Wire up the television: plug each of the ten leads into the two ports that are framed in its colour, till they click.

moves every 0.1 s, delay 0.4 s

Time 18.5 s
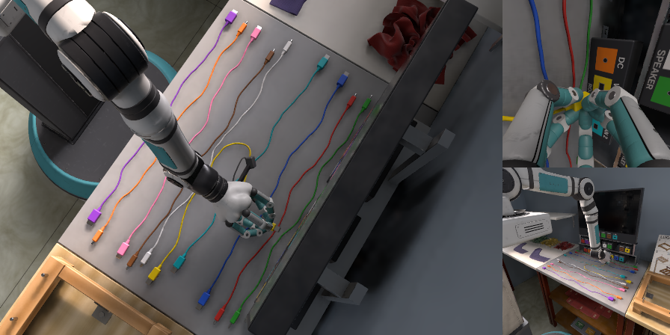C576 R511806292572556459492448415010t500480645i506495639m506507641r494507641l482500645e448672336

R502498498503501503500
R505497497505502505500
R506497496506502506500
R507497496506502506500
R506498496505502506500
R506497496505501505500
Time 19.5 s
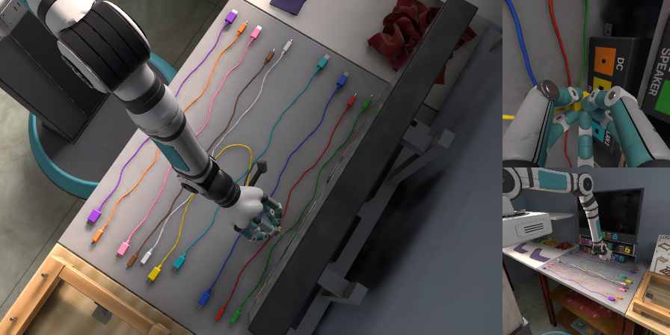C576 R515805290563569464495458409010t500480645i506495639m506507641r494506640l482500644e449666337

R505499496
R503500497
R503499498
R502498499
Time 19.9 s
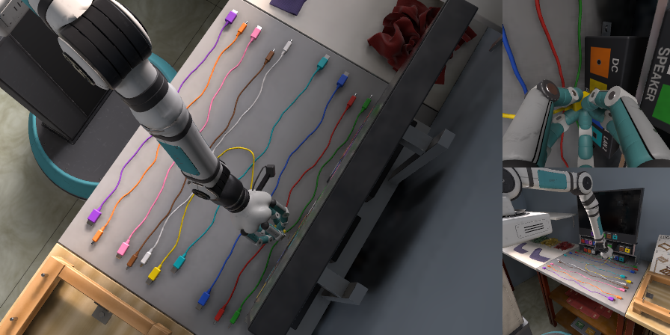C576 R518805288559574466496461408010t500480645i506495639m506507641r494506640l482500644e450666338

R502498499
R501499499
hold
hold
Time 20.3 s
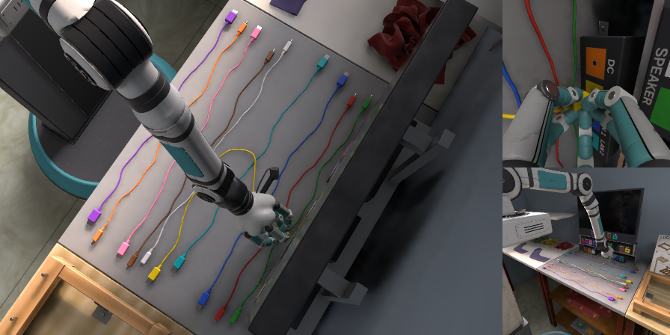C576 R519805287559574466496461408010t500479645i506495639m506507641r494506640l482500645e450667338

R501498499498500500500
R502497499496500502500
R503498500495500503500t500514492m495494495l517490492
R503499501494500503500
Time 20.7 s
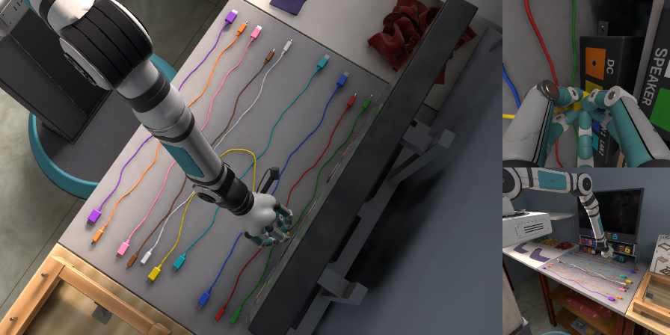C576 R519805287559574466496461408010t500479645i506495639m505507641r494506640l482500645e450667338

R503500500
R502500497502500498500
R501499495506500495500i496505497r506496496l519490492
R500498495507500494500r506495495
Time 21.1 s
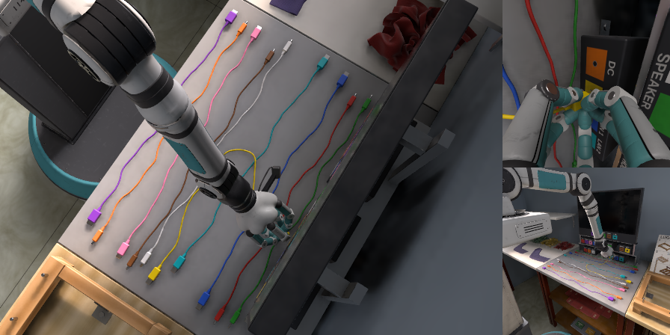C576 R520805287555574462497455411010t500479645i505495639m505507641r493506640l481499645e452666340

R501497496507500495500i497504498l518491492
R502497497505500496500
R503497498501500498500
R504498499496500501500
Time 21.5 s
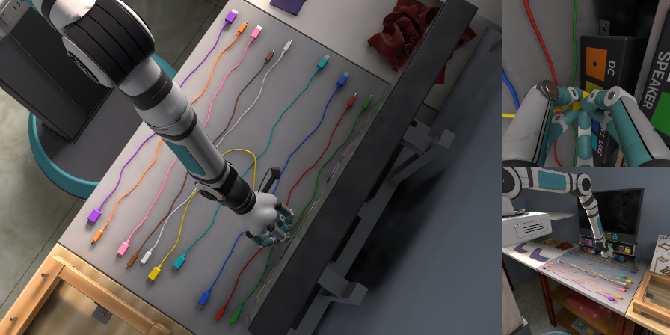C576 R520805287559574466496461408010t500479645i505495638m505507640r493506640l482499645e450667338

R504499500494500503500
R504498499493500503500
R503497498494500502500
Ri496505497l518490492
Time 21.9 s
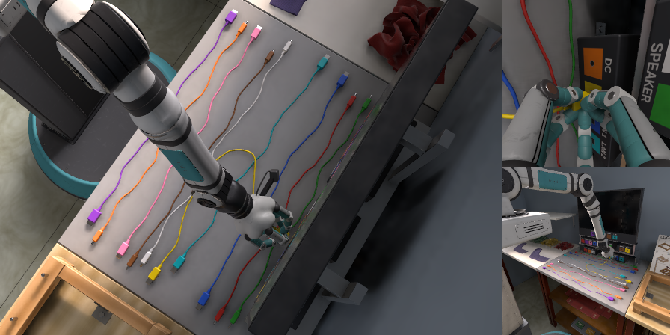C576 R520805287559574468495464407010t500479645i505495638m505507640r493506640l482499645e450667337

Ri497504498l517491492
hold
hold
R503497498499500500500
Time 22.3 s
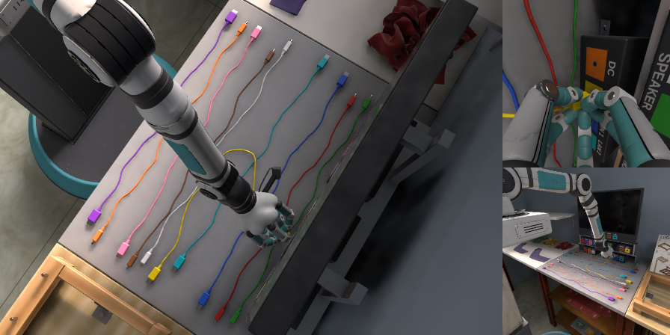C576 R520805287556574463497457410010t500479645i505495638m505507640r493506640l481499645e451667339

R503495498498500501500
R504496498495500502500
R504499500492500503500
R503500500496500501500
R501500497504501497500r506497496l518491492
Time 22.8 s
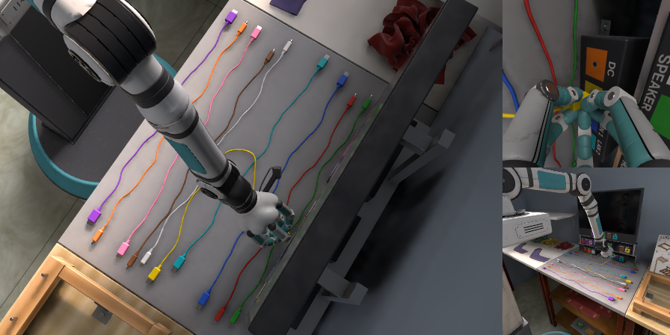C576 R520805287556574463498457410010t500479645i505495638m505507640r493506640l481499645e452666340

R500499494509501493500r507495495l518492492
R500498493511500492500
R500497494510500492500
R502496496508500494500
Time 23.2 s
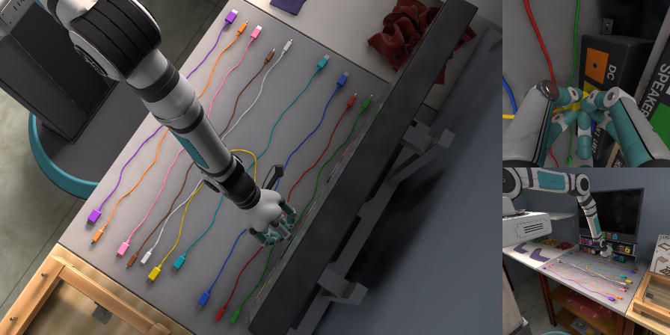C576 R520805287554574460498454411010t500479645i504496638m505507640r492506640l481499645e453667341

R503497498502500497500
R504498500494500502500
R505499500491500505500r506496496l516491493
R504498499492500504500
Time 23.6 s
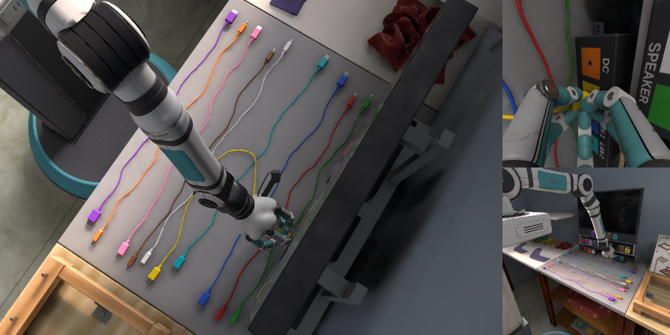C576 R520805286561574471494468405010t500479645i504495638m505507640r493505640l482499644e449668336

R503497498494500502500
hold
hold
hold
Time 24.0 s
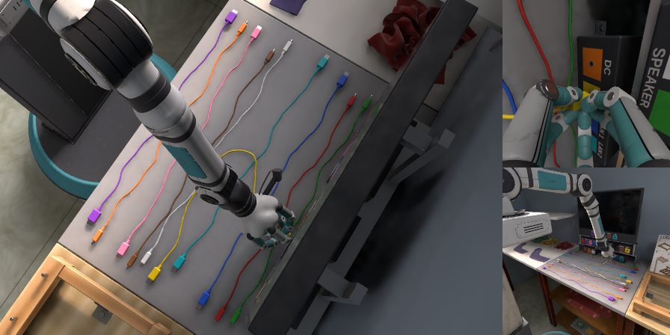C576 R520805287557574465496460409010t500479645i504495638m505507640r493506640l481499645e451667339

R504498497497500496500t501521488i493506494m492489491r510491491l523493488
R505498497493501491500t501522487i491506493m492488490r510490490l524494487
R505498496490501487500t501521488r510491491l525493487
R504498496489501486500t501520488r510490491
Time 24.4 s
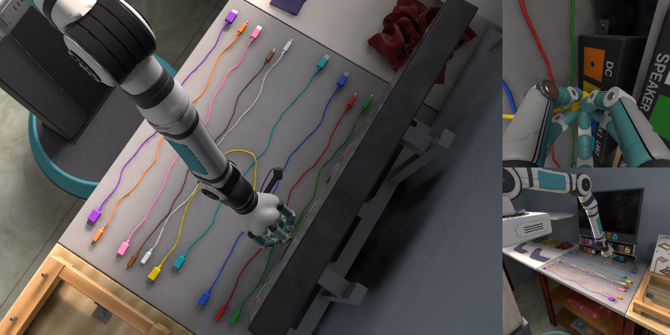C576 R520805287556574463497458409010t500479645i504496638m505507640r493506640l481499645e451667339

R504497496491501488500
R506496495
R508496494497500497500
R509496494t501519489i495506496m492489490r511490490
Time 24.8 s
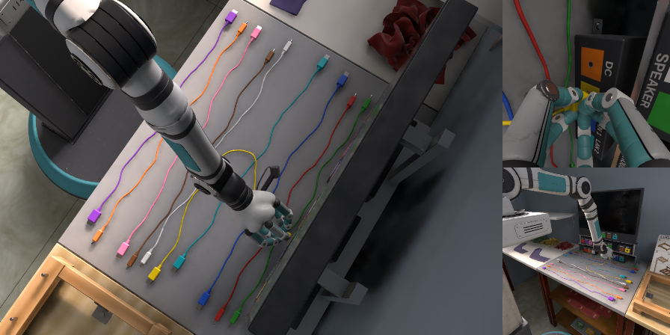C576 R520805287566561455489449415009t500480645i501496636m504506640r493505640l482499644e451672339

R510497493t500518490l526502484
R510498492
R511498490
R512498489
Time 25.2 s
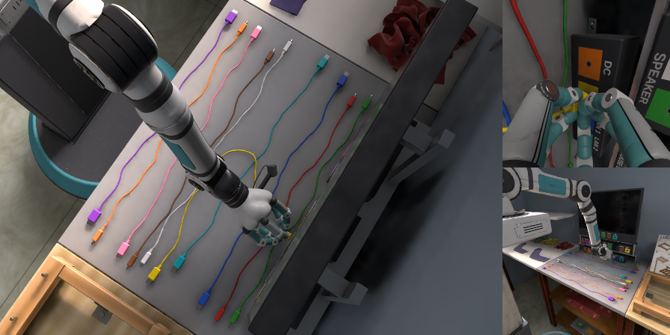C576 R520805287568557453487447416009t500480645i500496635m504506640r492505640l482499644e451675340

R512497490
R512498491
R512499491
hold
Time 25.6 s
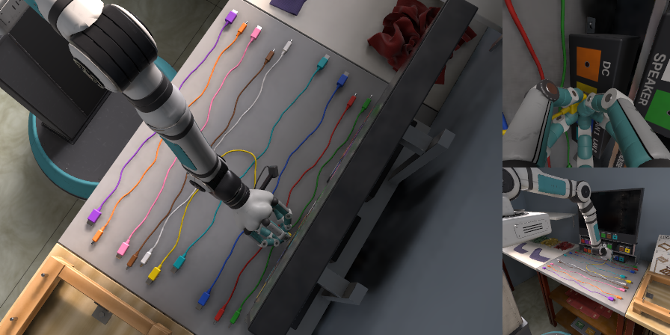C576 R522805286568556453487447416009t500480644i500496635m505506640r493506640l483501644e451675340

hold
R510498492498500499500t500509496i498503499m496494495r506494495l513500493
R510497492498499501500t500499500i499500500m500499500r500499500l501500500
R510496492496497502500i501500500m501500500r500501500l499500500
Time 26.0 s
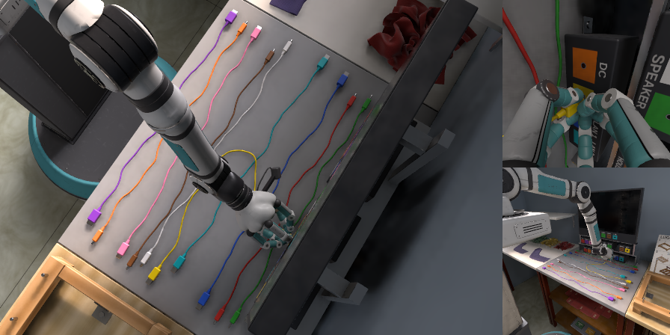C576 R523805285568556453487447417008t500480644i499496634m505506640r493506640l483501644e451676340

R510496493493495503500m502502501r500501500
R508496494491493505500t500501499i504502502l501500499
R508495495490492506500t500500499i505501503m506504503r502501500
R508495496490492506500t500496500i510499505m510509504r500505500l498499499
R508495496492493505500t500494501i520498510m517518508r496511503l496495500
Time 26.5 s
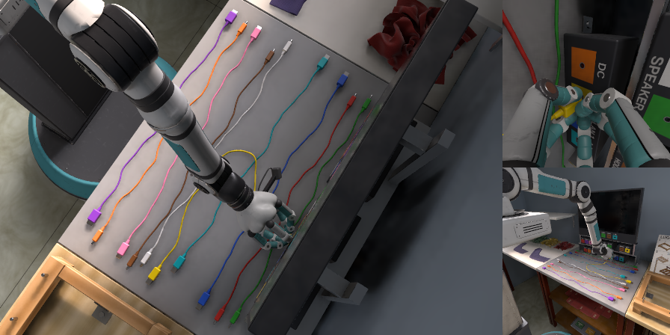C576 R523804285568556453490443418010t500477645i497494632m501504638r490507642l479500645e451675340

R508495496495496503500t500492502i523498512m522523511r494515505l495495501
R507495496t500493501i519499509m526528513r492518506l497494501
R506495496498499498500t500498501i513499506m528531514r492520507l498496501
R505496496497499496500t500502500i514500505m529532513r494519506
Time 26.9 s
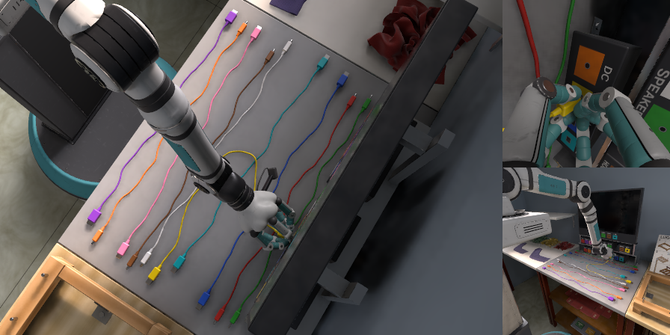C576 R524804285568556453504433426013t500474645i501492634m500504635r488508641l477499645e452675340

R503497497496499494500t500504500i513500504m530533512r496517505l499498500
R501498499495499493500i512500504m529532511r498514504
R498499500495499491500m527532509r499510503
R496499501495499491500i500500501m526530508r500505502
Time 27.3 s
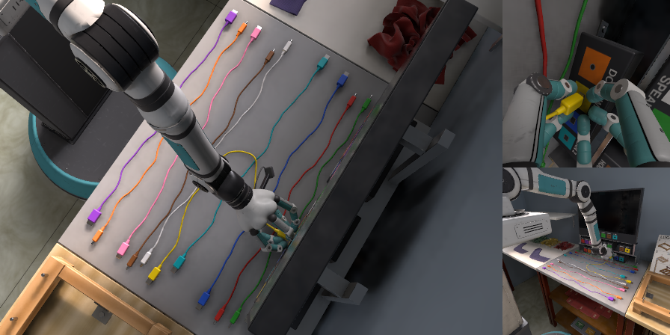C576 R522805286569555453505431428033t500468646i520491644m508513639r482520644l474493646e451676340

R495500502495499491500i496500499m522528506r502493499
R494500503496499491500t500501500i494501498m509513503l501500500
R492501505497499493500t500505500i493502498m491492498r504490497l504501500
R493500504497499495500t500508500i491503499m484483496r505491498l507502500
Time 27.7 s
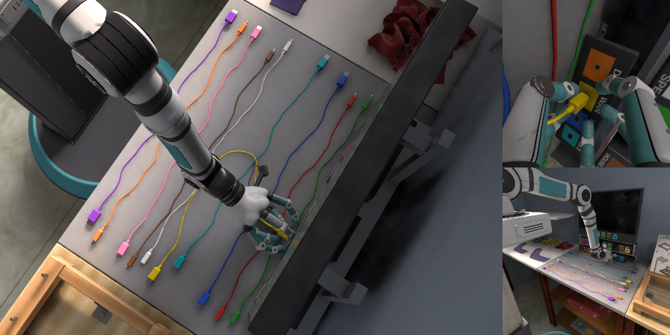C576 R520806288575544451498427432052t500471646i533491648m521525646r480534649l473491646e450682339

R495501503498499497500t500510500i490503500m486484497r506490499l510503500
R497500501t500510500i489503500m490488498r506490500l511504500
Rt500499500i495501500m492490499r507490500l499500500
Ri495502499m493490499r503495499
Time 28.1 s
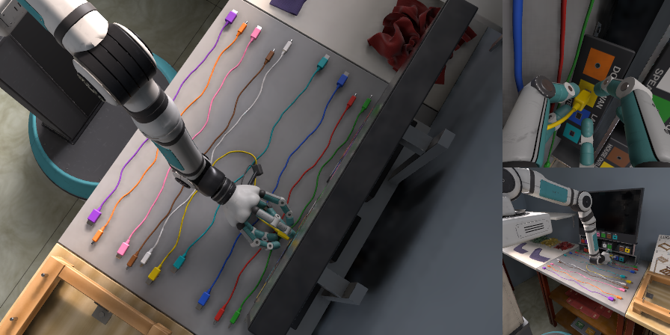C576 R518806289580533450491424436051t500475646i526492646m527534649r483526647l475492646e448688339

Ri496501500m493491500r503495500
Rt500506499i496501498m498498498r502497498l508502498
Rt500509497i494502496m498497496r505494496l512503496
hold
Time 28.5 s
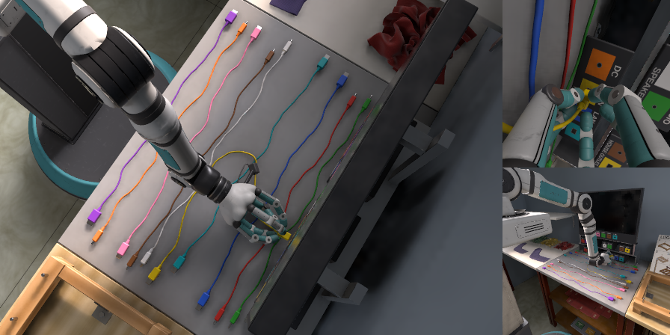C576 R517806290581531450490423437025t500480647i516495647m514519647r490514647l479495647e447688339

R500499500i495501497l509502496
R501499500t500504498i495501497m499499499r503494496l508503496
Rt500504499i493502497m499498499r503493496l509503496
Rt500505498i492502496m498498498r504492495l511503495
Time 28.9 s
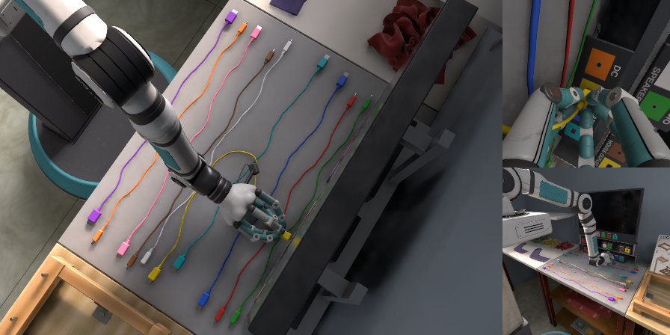C576 R516807290581531450490423437016t500483646i512496645m509512644r492513646l483495646e447688339

Rt500506497i491502495m498497498r505491495l512504494
Ri490503494m497496498r505490494l513504493
R502498498t500507496i489503493m497496497r505490493l514504492
R504498497t500508496i488503493m496496497r505489493l515504492
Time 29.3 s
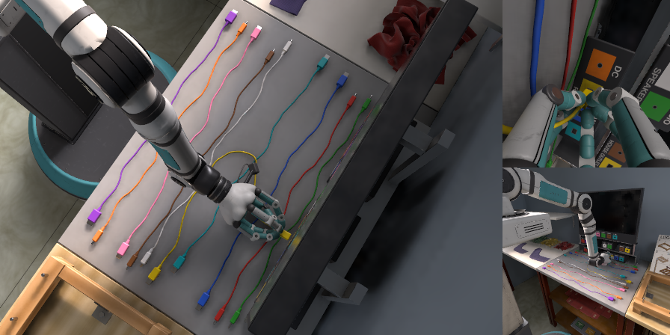C576 R516807290581531450490423437011t500486645i512497645m508511642r494512645l483495646e447689339

R506498496t500509495i487503492m496495496r506488492l516505490
R508498495t500510495i486504491m496494496r507487492l518505490
R509497494
R511496493
R513496491
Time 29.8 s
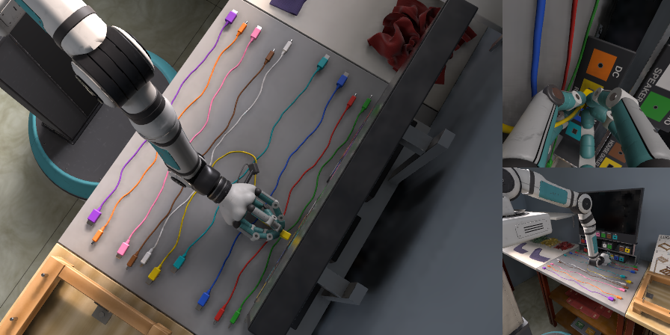C576 R516807290581532450491423437009t500486645i511497644m507509641r494511644l483495646e447689339

R515497491
R517496490
R519496489
R520495488
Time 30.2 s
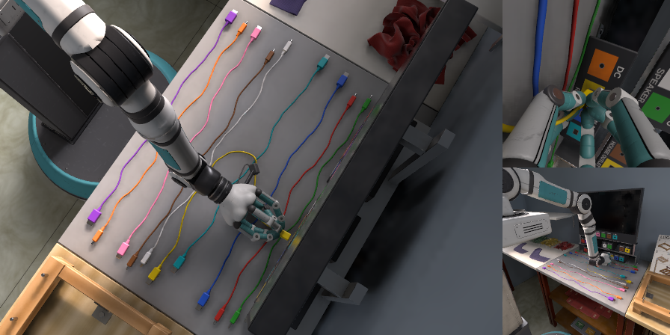C576 R517807289580532450491424436008t500486645i511497644m506508640r494511644l484495646e447689339

R501501499500500500500
hold
hold
hold
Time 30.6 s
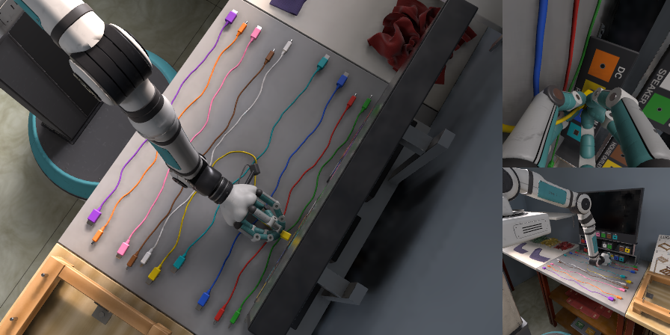C576 R517808289580533450491424436008t500487645i511497644m506508640r494511644l484495646e447689339

hold
hold
R501501497501500501500i486503492l517504490
R498501496501500502500t500496502i504498503m505508506r496501502l500499501
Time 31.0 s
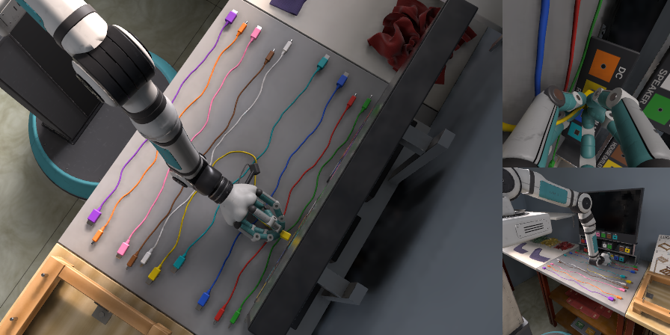C576 R517808290580534450492424435008t500487645i511497644m506508640r495512645l484496646e448688339

R494499498500500500500m503505506
R492497501499500498500l499499500
R494497502m499499502
R496498502499500499500t500503499i495500498m499498499r501497499l505501498
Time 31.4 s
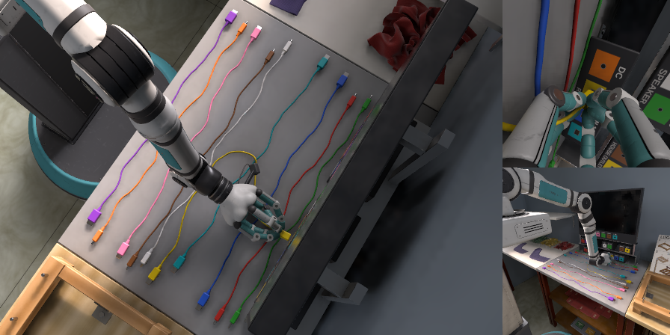C576 R517808289579535450492425435008t500487645i511497644m506508641r495512645l484496646e448687339

Rt500507497i491502495m496495496r505493496l509503496
Ri491503495m496495496r505493496l509503496
R499499500t500506497i492502496m497496497r504494496l507502497
Rt500506497i491503495m496495497r504494496l508502496
